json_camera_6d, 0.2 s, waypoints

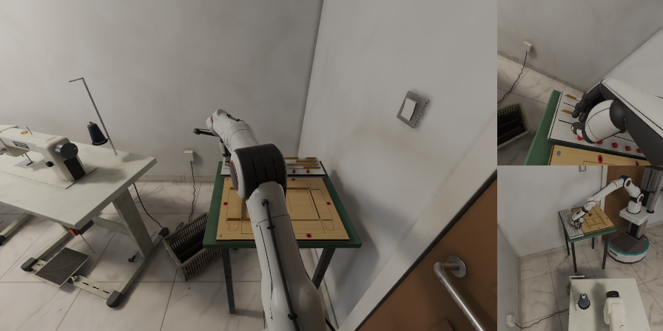R -91 -23 1032, 0 82 57, 26 -55 79, 7, tips 21 52 176, 34 80 178, 9 80 177, -14 57 94, -31 55 85. Base. Head -23 36. Camera 1473, 0 -81 -59
{"arm": {"position": [-0.091, -0.023, 1.032], "rotation": [-0.967, -0.147, 0.210, 0.256, -0.550, 0.795], "gripper": 0.007, "thumb": [0.021, 0.052, 0.176], "index": [0.034, 0.080, 0.178], "middle": [0.009, 0.080, 0.177], "ring": [-0.014, 0.057, 0.094], "little": [-0.031, 0.055, 0.085]}, "base": [0.000, 0.000, 0.000], "head": [-0.400, 0.627]}

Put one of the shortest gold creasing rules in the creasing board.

{"arm": {"position": [-0.099, -0.037, 1.055], "rotation": [-0.994, -0.076, 0.082, 0.110, -0.570, 0.814], "gripper": 0.007, "thumb": [0.021, 0.052, 0.176], "index": [0.034, 0.081, 0.178], "middle": [0.009, 0.081, 0.177], "ring": [-0.014, 0.057, 0.093], "little": [-0.030, 0.055, 0.085]}, "base": [0.000, 0.000, 0.000], "head": [-0.400, 0.627]}
